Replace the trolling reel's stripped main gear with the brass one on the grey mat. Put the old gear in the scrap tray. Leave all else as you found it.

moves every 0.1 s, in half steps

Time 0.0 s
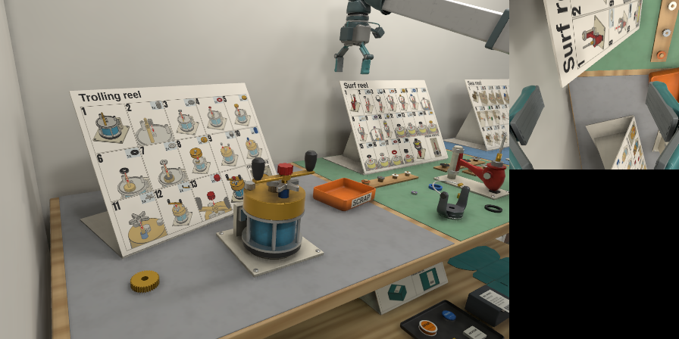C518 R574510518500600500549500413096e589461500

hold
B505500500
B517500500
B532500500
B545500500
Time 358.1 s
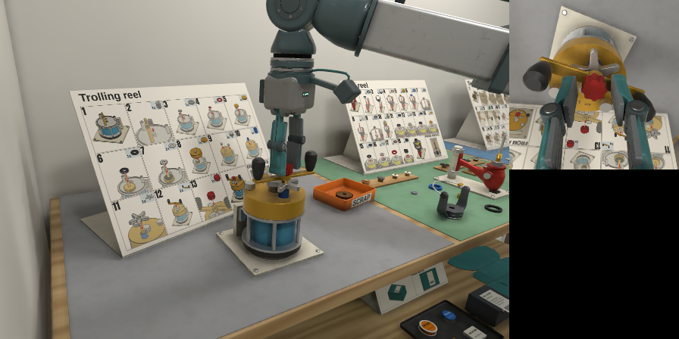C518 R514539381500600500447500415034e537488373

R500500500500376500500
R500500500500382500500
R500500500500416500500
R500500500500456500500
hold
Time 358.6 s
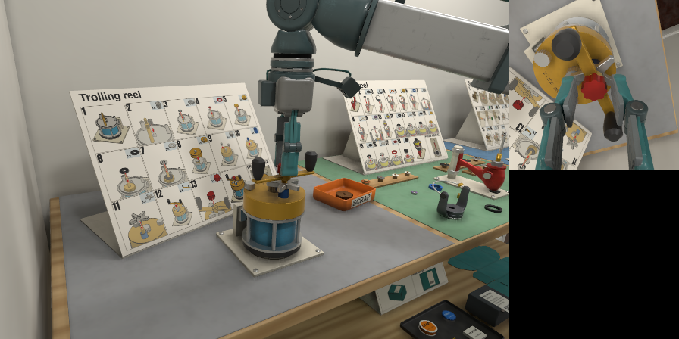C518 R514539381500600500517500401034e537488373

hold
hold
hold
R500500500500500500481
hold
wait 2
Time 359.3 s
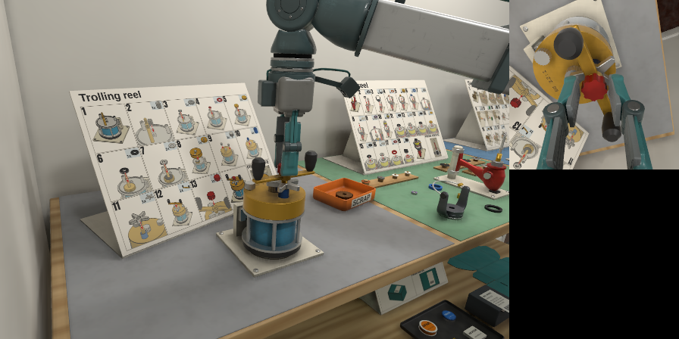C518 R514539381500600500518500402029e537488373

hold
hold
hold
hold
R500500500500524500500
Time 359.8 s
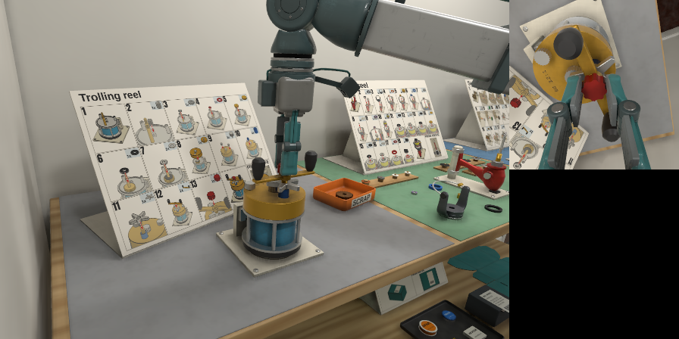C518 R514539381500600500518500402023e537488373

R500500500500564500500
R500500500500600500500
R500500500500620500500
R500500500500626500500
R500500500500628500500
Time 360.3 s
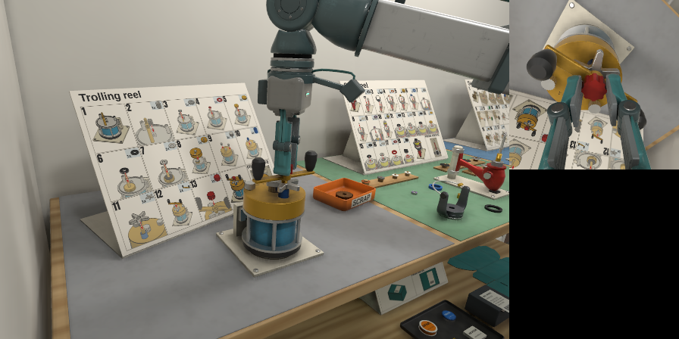C518 R514539381500600500452500412023e537488373

R500500500500618500500
R500500500500598500500
R500500500500580500500
R500500500500570500500
R500500500500568500500
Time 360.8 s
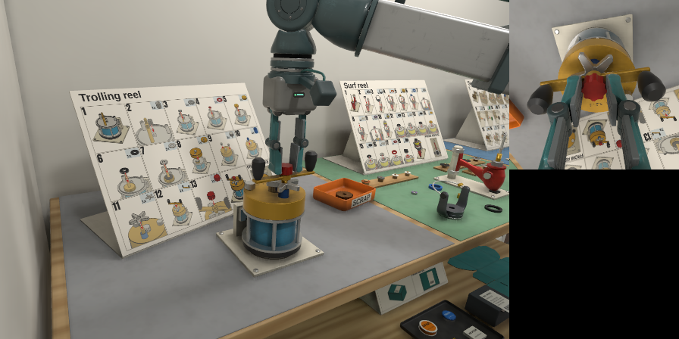C518 R514539381500600500406500466023e537488373

R500500500500566500500
R500500500500566500500
R500500500500566500500
R500500500500566500500
R500500500500568500500
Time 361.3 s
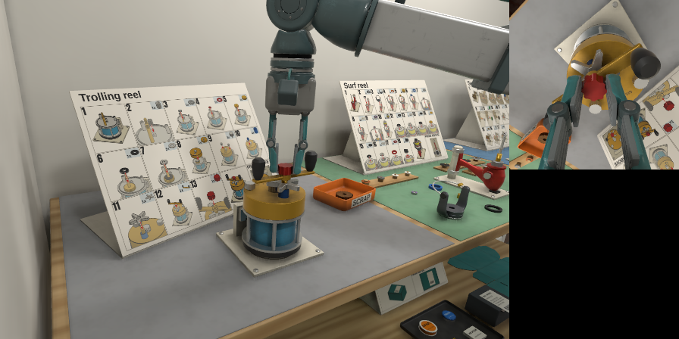C518 R514540381500600500401500515023e537488373

R500500500500560500500
R500500500500488500500
hold
hold
hold
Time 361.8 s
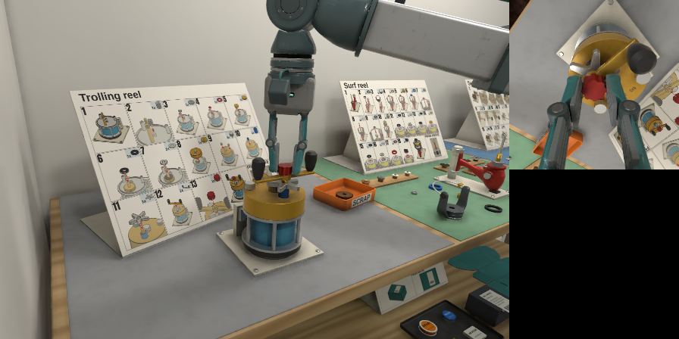C518 R514540381500600500402500521023e537488373

hold
R500500500500498500510
hold
hold
hold
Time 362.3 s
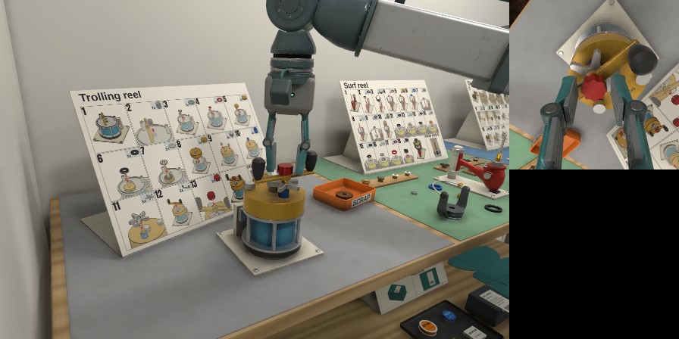C518 R514540381500600500402500520034e537488373

R500498500
R500492500
R500480500
R500458500500496500500
R500436500500492500516
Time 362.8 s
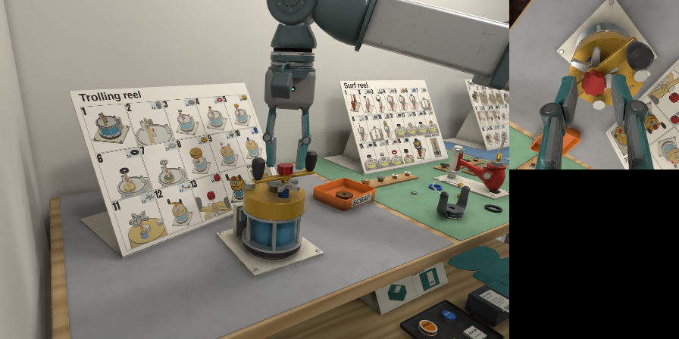C518 R514537381500600500402500519034e537485373

R502416496500480500500
R505410490500470500500
R515426473500460500500
R525452456500456500500
R537480437500454500500
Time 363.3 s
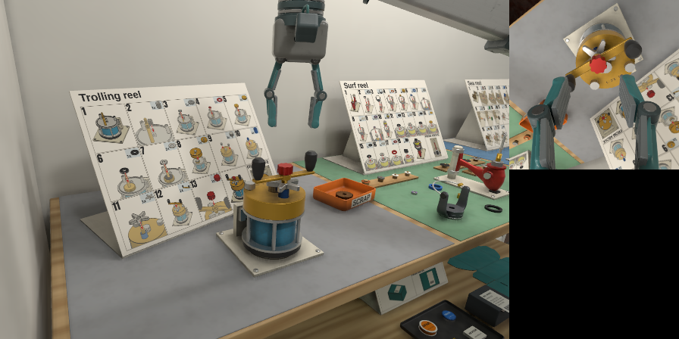C518 R516520377500600500400500496050e539471370

R544492424500454500500
R549498417500454500500
R549500415500454500500
R546500420500456498500
R541500430500460498500
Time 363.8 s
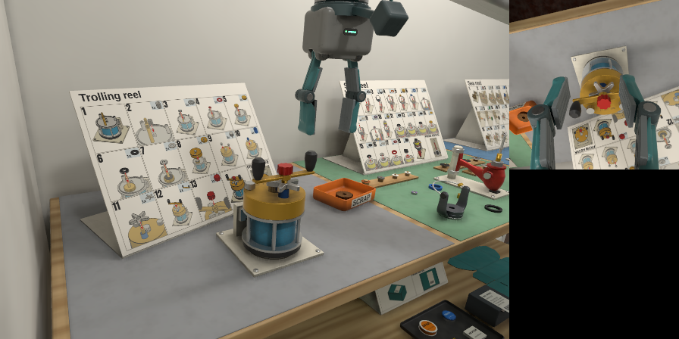C518 R526519360500600500407500463050e549471355

R529500449498472500500
R519502470498482500500
R508502485
R503500494
hold
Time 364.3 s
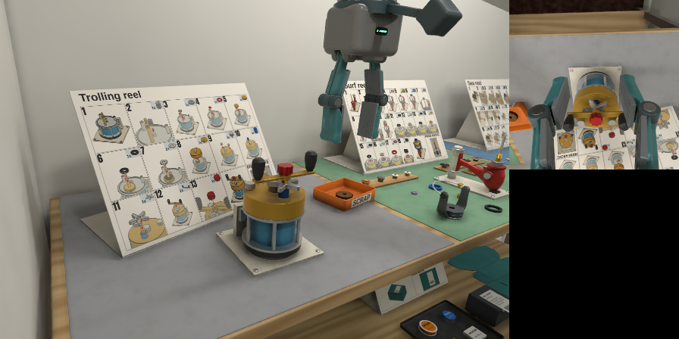C518 R530519353500600500414500450050e553471349

hold
hold
hold
hold
hold
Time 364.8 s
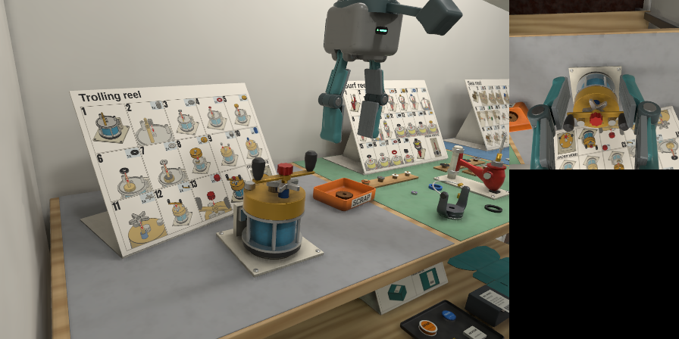C518 R530519353500600500413500450050e553471349

hold
hold
hold
hold
hold
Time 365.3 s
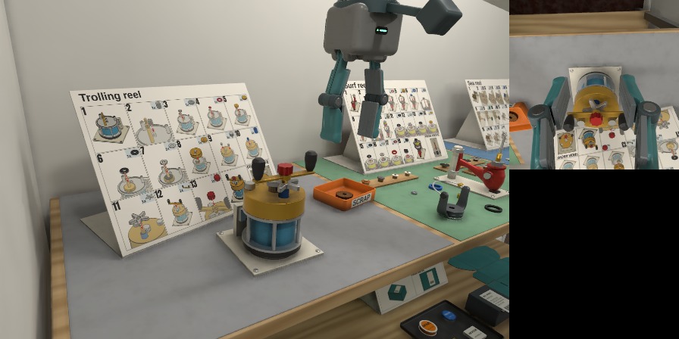C518 R530519353500600500413500450050e553471349

done
